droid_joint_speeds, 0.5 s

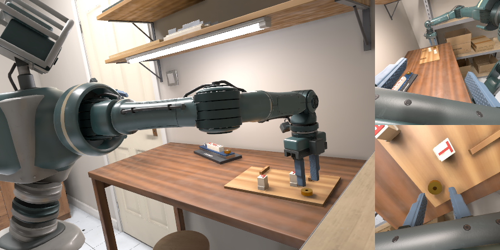R joints 81 91 -88 73 -88 83 -76, 336 -654 956, -1 -1 -100, 84 -54 -1, 42. L joints 54 32 -21 93 -55 89 -73, 445 104 1212, -23 -95 -20, -85 29 -43, 110. Torso joints 427. Base. Camera -405 -747 1266, 85 51 -17, 49 -86 -15

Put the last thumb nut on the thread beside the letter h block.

[-0.12, -0.02, -0.09, 0.02, 0.05, -0.20, 0.04, 0.64, 0.00, 0.00, 0.00, 0.00, 0.00, 0.00, 0.00, 0.00, 0.000, 0.000, 0.000, 0.000]
